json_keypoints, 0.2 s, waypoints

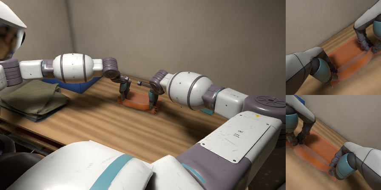R 789 -67 49, -9 4 -100, 99 15 -9, 2, tips 22 42 154, 30 64 154, 6 65 154. L 787 114 52, -9 -4 -100, -99 7 8, 0, tips 22 -42 155, 30 -63 155, 6 -63 154. Base. Camera 19 -249 683, 77 24 -58, 36 -93 9
{"right": {"points": [800.5, -71.4, 168.7, 778.5, -68.6, 50.2, 800.4, -65.3, 48.3], "thumb": [22.3, 41.9, 153.6], "index": [29.9, 64.3, 154.3], "middle": [5.8, 64.8, 154.5]}, "left": {"points": [797.9, 119.5, 170.9, 777.2, 115.0, 52.4, 797.5, 113.7, 50.6], "thumb": [21.7, -42.0, 154.7], "index": [29.5, -62.8, 154.9], "middle": [5.8, -62.8, 153.8]}, "base": [0.0, 0.0, 0.000]}

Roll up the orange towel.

{"right": {"points": [821.7, -72.1, 170.4, 790.4, -68.1, 54.2, 810.0, -65.5, 50.8], "thumb": [23.0, 55.6, 149.1], "index": [29.4, 56.9, 151.4], "middle": [6.1, 60.5, 152.5]}, "left": {"points": [818.7, 121.4, 171.8, 788.6, 115.7, 55.4, 808.3, 114.7, 52.0], "thumb": [22.2, -59.7, 149.5], "index": [28.9, -52.2, 151.0], "middle": [6.0, -60.0, 152.4]}, "base": [0.0, -0.1, 0.000]}
